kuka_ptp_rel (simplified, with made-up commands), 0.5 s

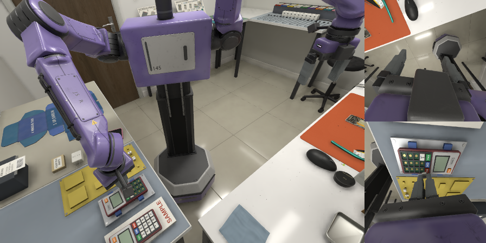R joints 125 13 24 90 119 69 -27, 509 -210 60, -16 -15 -97, 68 -73 0, 9. L joints 157 -14 -53 117 51 -74 -43, 349 472 257, 0 0 -100, 0 -100 0, 94. Torso joints 779. Base. Camera 807 -6 559, -74 3 -67, 11 99 -7

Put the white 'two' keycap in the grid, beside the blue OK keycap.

R: PTP_REL {A1 -2.77, A2 -1.71, A3 -0.16, A4 -3.62, A5 2.61, A6 0.26, A7 4.54}
R: GRIP(7.2)
L: PTP_REL {A1 -0.01, A2 0.05, A3 -0.03, A4 -0.09, A5 -0.01, A6 -0.07, A7 0.03}
